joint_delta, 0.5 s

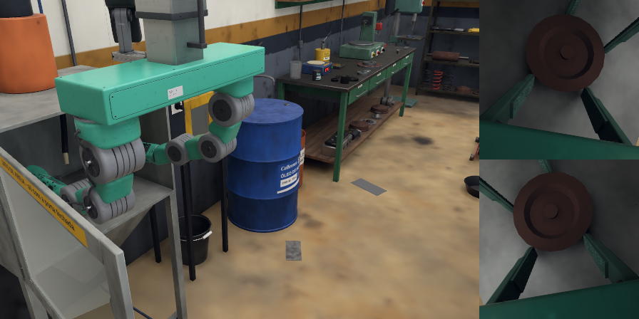R joints -6 23 36 27 54 -91 -47, 617 -60 34, 12 46 -88, 97 -25 0, 87. L joints -6 22 36 28 55 -91 -47, 617 67 35, 12 -46 -88, -97 -26 0, 88. Torso joints 415. Base. Camera -774 759 914, 54 -72 -43, -80 -59 -1

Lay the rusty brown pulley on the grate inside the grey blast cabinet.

R498505489499507518486517 L497510486494508512481516 B500500500
